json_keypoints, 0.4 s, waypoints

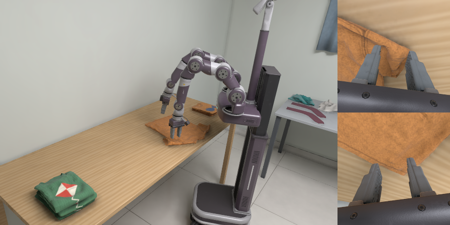R 537 -84 126, 18 3 -98, -16 99 0, 42. L 398 188 81, 2 0 -100, 74 67 1, 42. Base. Camera 245 1697 920, 13 -90 -41, -98 -17 7
{"right": {"points": [515.3, -87.2, 243.5, 542.1, -114.4, 125.6, 532.2, -52.7, 125.6]}, "left": {"points": [395.8, 188.7, 201.2, 421.3, 209.3, 81.6, 375.3, 167.6, 80.8]}, "base": [0.0, 0.0, 0.000]}

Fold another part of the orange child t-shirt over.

{"right": {"points": [567.1, -52.4, 208.8, 586.0, -91.4, 92.6, 603.8, -31.5, 92.2]}, "left": {"points": [431.3, 179.9, 181.9, 450.7, 204.2, 61.9, 413.2, 154.8, 61.8]}, "base": [0.2, -0.2, 0.001]}
